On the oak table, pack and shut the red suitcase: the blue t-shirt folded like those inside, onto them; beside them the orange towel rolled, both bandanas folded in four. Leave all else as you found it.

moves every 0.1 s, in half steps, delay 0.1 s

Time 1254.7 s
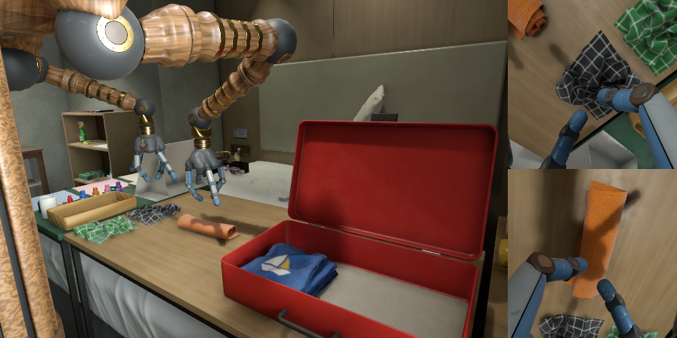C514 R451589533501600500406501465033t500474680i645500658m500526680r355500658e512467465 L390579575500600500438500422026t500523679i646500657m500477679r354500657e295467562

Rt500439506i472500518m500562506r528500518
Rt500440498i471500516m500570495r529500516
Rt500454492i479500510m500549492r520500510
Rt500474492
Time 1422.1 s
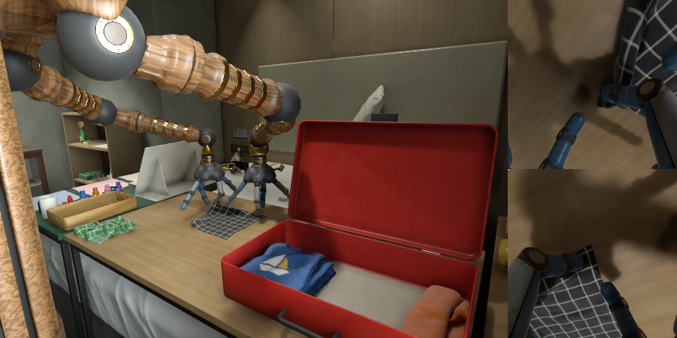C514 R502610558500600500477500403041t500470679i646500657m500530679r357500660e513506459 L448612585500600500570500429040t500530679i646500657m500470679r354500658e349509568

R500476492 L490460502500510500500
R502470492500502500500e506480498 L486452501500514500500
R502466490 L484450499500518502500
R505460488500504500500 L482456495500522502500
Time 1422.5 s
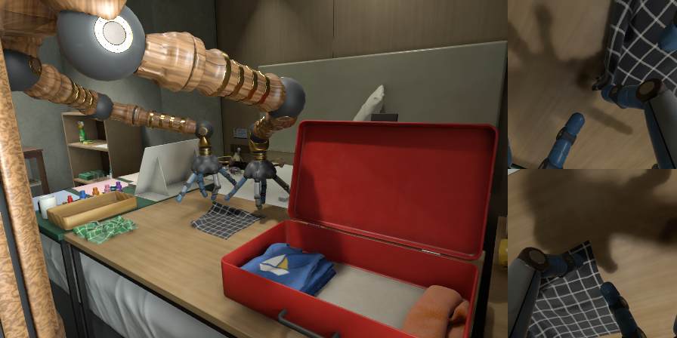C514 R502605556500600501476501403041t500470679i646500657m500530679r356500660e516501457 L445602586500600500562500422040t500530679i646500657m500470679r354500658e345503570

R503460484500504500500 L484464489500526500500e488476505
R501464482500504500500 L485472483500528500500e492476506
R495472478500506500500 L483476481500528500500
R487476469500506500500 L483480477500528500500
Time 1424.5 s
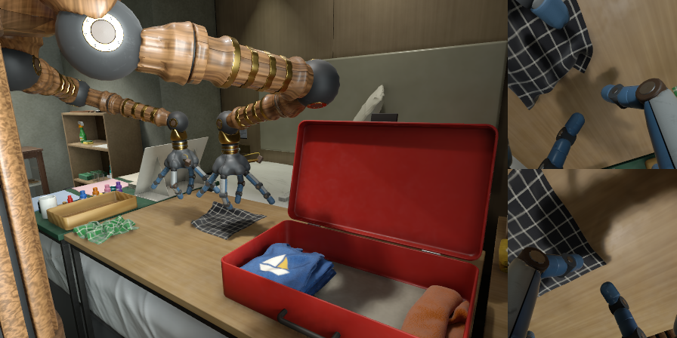C514 R475593521501600501457501410041t500470679i646500657m500530679r356500660e532495438 L425594558501600500461500408040t500530679i646500657m500470679r354500658e326491571

R487504483500502502500 L491502484500512500500
R492502490 L494502490
hold
hold
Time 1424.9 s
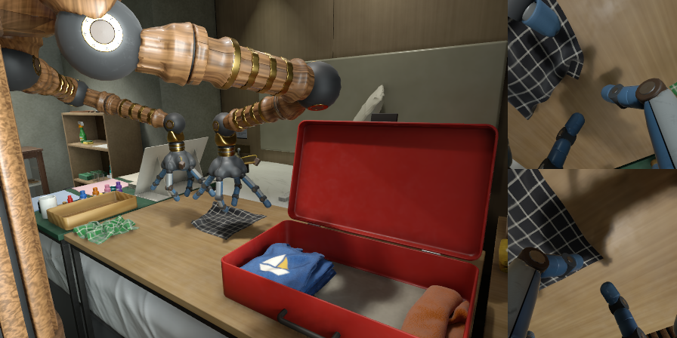C514 R473594519500600501456501410041t500470679i646500657m500530679r356500660e532496437 L423594556501600500456500410040t500530679i646500657m500470679r354500658e325491571

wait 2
R500504500 L504500498502500500500
R498510500 L510502502504498498500
R498516500500502500500 L518508507506496498500
R498522502 L522512509510496496500
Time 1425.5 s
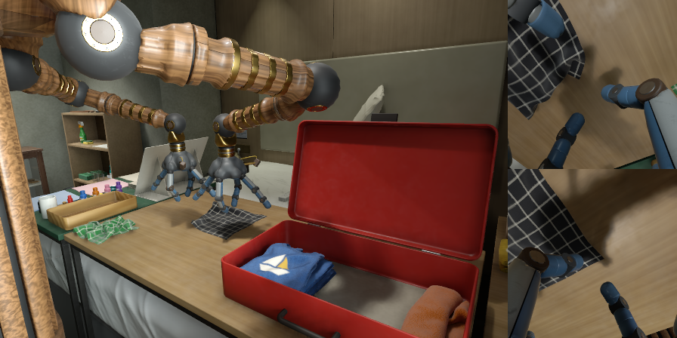C514 R473596520500600500456500410041t500470679i646500657m500530679r356500660e531497438 L425595557501600502457502410040t500530679i646500657m500470679r354500658e327492571

R498528504500502500500 L526518507512496495500
R498532504500504498500e489512514 L526522507512496495500
R498534504e487516513 L524526509514496495500
R498534504500502500500e488524509 L522530507514496495500
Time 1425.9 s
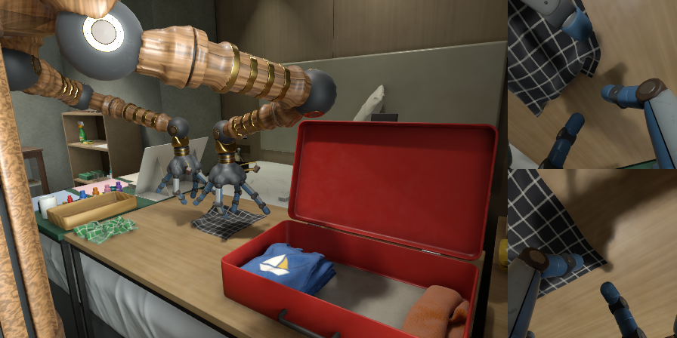C514 R472602521501600500454500411041t500470679i646500657m500530679r356500660e529501440 L430600560504599510460511409040t500530679i646500657m500470679r354500658e331496571

R498536502e488526507 L518534505512496495500
R498536502e490524506 L514534503510496494500
R498534502e490522508 L512534501e516526495
R500532500 L508536498e518520497
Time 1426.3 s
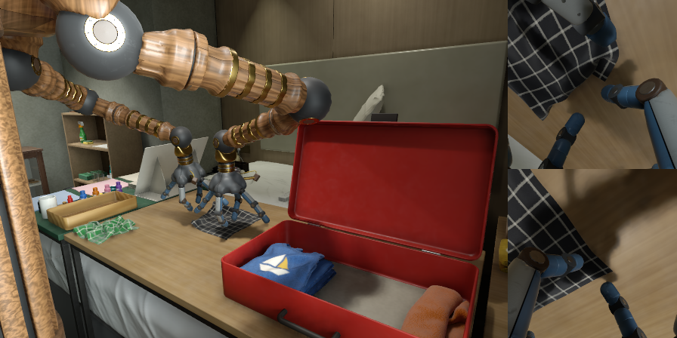C514 R472611522500600499453500412041t500470679i646500657m500530679r356500660e527506441 L434608562507598518463520409040t500530679i646500657m500470679r354500658e335501570

R500526500 L504534500502500498500
R498524498 L502530498
R500518496 L500522498
R500512496 L498514496
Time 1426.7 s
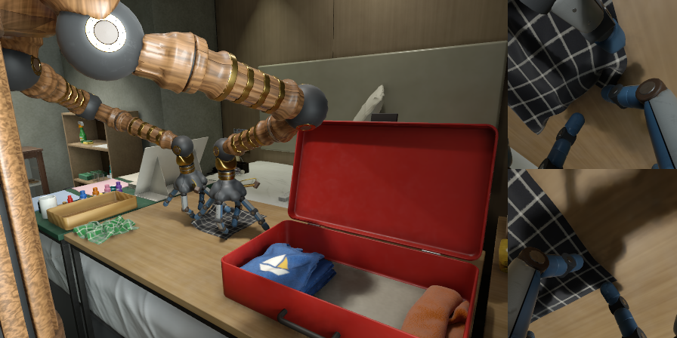C514 R472617522500600500453500412041t500470679i646500657m500530679r356500660e526509442 L435615562508598519463520409040t500530679i646500657m500470679r354500658e336505569

hold
R500500498 L500500498
hold
hold
hold
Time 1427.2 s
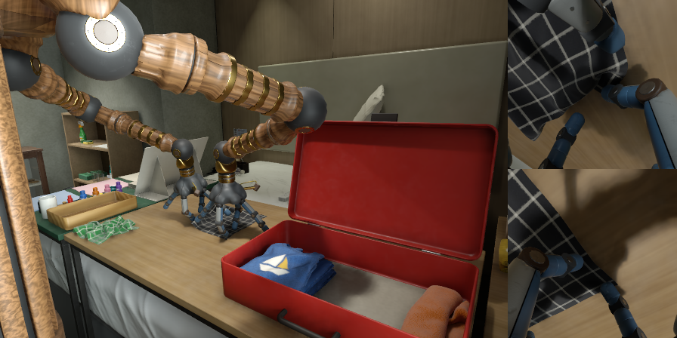C514 R472618523500600500453500412041t500470679i646500657m500530679r356500660e525509442 L435617562508598519463521409040t500530679i646500657m500470679r354500658e336506569

R500500498
L500500498
R500502498
L500500498
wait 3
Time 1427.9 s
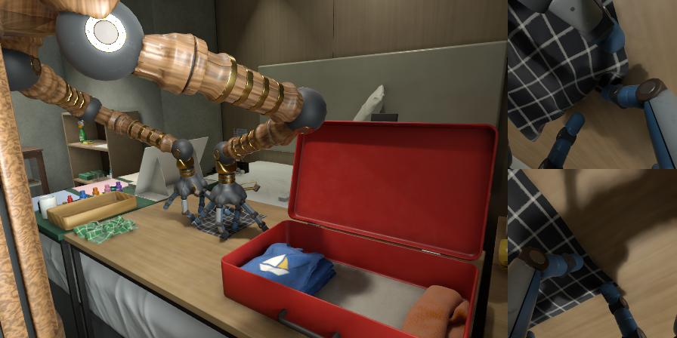C514 R472619523500600500453500412041t500470679i646500657m500530679r356500660e525510442 L435617562508598519463521409040t500530679i646500657m500470679r354500658e336506569

R500500496 L500500498
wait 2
R500500498
R500502498 L500500498
hold
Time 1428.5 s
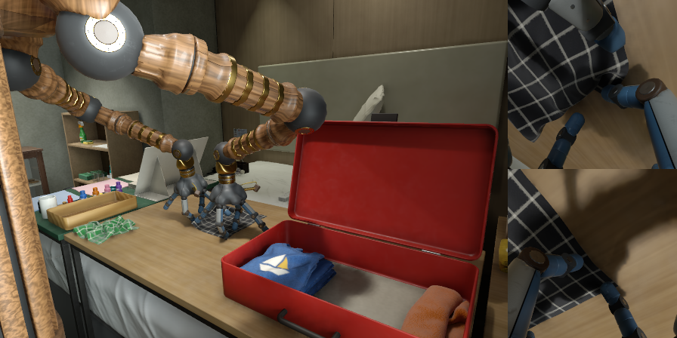C514 R472619523500600500453500412041t500470679i646500657m500530679r356500660e525510442 L435617562508598519463521409040t500530679i646500657m500470679r354500658e336507569

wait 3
L500500498
hold
R498502498
hold
hold
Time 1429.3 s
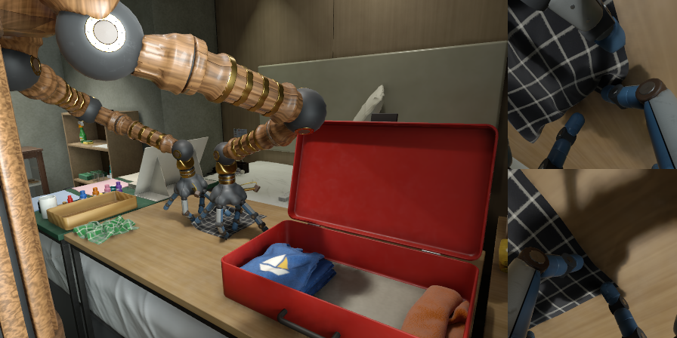C514 R472619523500600500453500412040t500470679i646500657m500529678r356500660e525510442 L435618563508598519463521409040t500530679i646500657m500470679r354500658e336507569

L500500498
hold
Rt500501500
hold
Rm499501501
Lt500501501
Rt500499500 L496500498
L492500498
L488500499
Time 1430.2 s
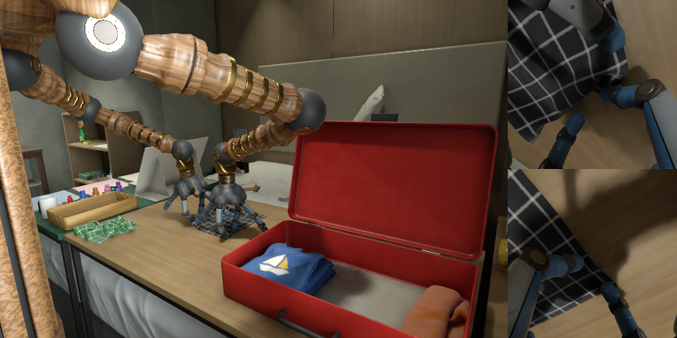C514 R472619522500600500453500412039t500470679i646500657m500529679r356500660e525510442 L435618562508598519463521409039t500529679i646500657m500470679r354500658e335507569

L484500499t500502501
L482500497
Rt500500501 L482500493t500503501
Rm499502501 L482502491
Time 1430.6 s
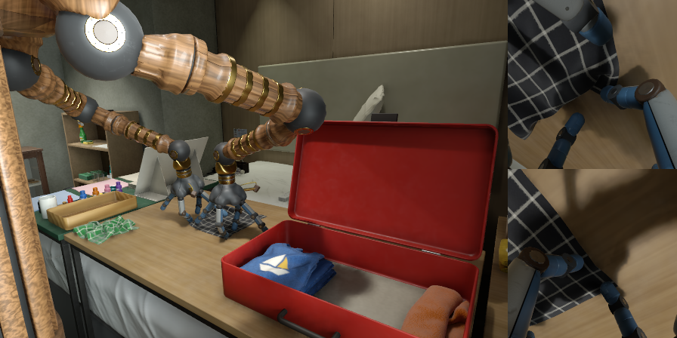C514 R472619523500600500453500412039t500470679i646500657m500529679r356500660e525510442 L431618562508598519463521409039t500528679i646500657m500470679r354500658e332507568

L484504489
Rt500499500m499502501 L484504489
L485502487t500505502
L487504487
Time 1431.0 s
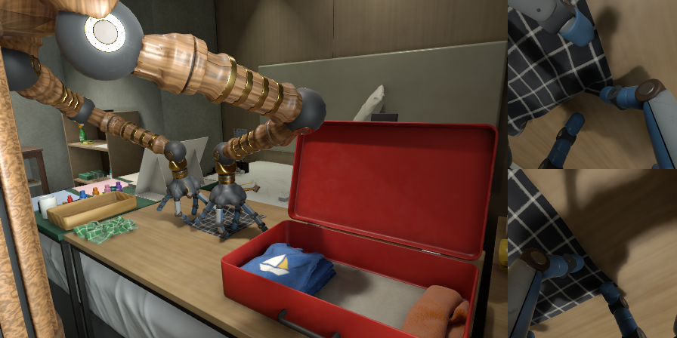C514 R472619523500600500453500412039t500470679i646500657m500529679r356500660e525510442 L428618561508598519463521409038t500528678i646500657m500470679r354500658e329507568

L488504489t500506503
L490504492t500507503
hold
Lt500508503
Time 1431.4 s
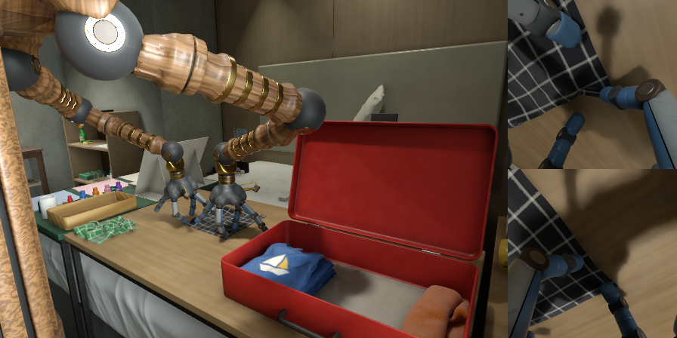C514 R472619523500600500453500412040t500470679i646500657m500529679r356500660e525510442 L426618560508598519464521409038t500527678i646500657m500470679r354500658e327507568

Rm499503502
Lt500509504
Lt500509504
R500500496 L498504494t500510504
R500502492m499503501 L496504490
R499502488 L497504486t500510504
R497500484m500504501 L495504482
